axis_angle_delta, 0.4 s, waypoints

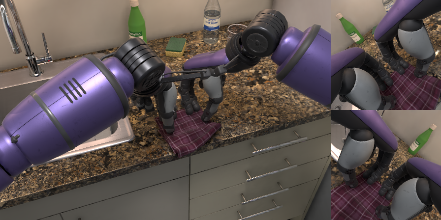R 825 -29 30, -9 10 -99, 91 42 -4, 31, tips 26 54 218, 41 110 219, 11 111 220, -17 71 115, -37 68 105. L 809 72 30, -6 -12 -99, -99 12 5, 30, tips 26 -54 217, 41 -110 220, 11 -110 219, -17 -70 116, -37 -68 104. Camera 113 202 713, 73 -13 -67, -21 -98 -4

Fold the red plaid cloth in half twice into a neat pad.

right position: -3.2 -0.5 -0.5; rotation: -0.29 0.86 -0.43 1.9; gripper: 3.1; thumb: 0.0 0.0 0.0; index: 0.0 0.0 0.0; middle: 0.0 0.1 0.1; ring: 0.0 0.1 0.0; little: 0.0 0.0 0.0
left position: -2.8 -0.4 -0.5; rotation: -0.11 0.72 -0.69 1.4; gripper: 3.0; thumb: 0.0 0.1 0.0; index: 0.0 -0.1 -0.1; middle: 0.0 -0.2 0.1; ring: 0.0 0.0 0.0; little: 0.0 0.0 0.0
